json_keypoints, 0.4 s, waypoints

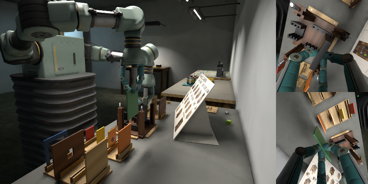R 560 -113 255, 1 0 -100, -57 82 0, 0, tips 0 -7 146, 9 5 147, -6 1 145. L 516 83 146, -8 0 -100, 54 84 -4, 10, tips 0 12 144, 18 -10 147, -7 0 143. Base. Camera 855 -673 387, -43 88 -22, 90 44 1
{"right": {"points": [559.1, -113.8, 375.1, 565.5, -121.6, 255.1, 554.1, -105.2, 255.1], "thumb": [0.0, -7.4, 145.9], "index": [8.6, 5.3, 146.6], "middle": [-5.6, 1.4, 145.0]}, "left": {"points": [525.0, 83.8, 266.0, 524.1, 96.2, 145.7, 507.8, 70.7, 147.0], "thumb": [0.0, 11.9, 143.9], "index": [18.3, -9.5, 146.6], "middle": [-6.9, 0.5, 142.9]}, "base": [0.0, 0.0, 0.000]}

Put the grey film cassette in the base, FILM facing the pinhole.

{"right": {"points": [559.1, -113.5, 375.2, 571.1, -129.6, 255.2, 548.4, -97.0, 255.2], "thumb": [0.0, 12.2, 133.3], "index": [-18.5, -10.8, 124.8], "middle": [18.3, -9.9, 127.3]}, "left": {"points": [525.5, 83.9, 261.7, 521.7, 92.0, 141.6, 510.9, 75.2, 142.5], "thumb": [0.0, 5.2, 140.5], "index": [1.7, 2.1, 137.5], "middle": [4.9, -1.3, 137.8]}, "base": [-0.1, 0.0, 0.000]}
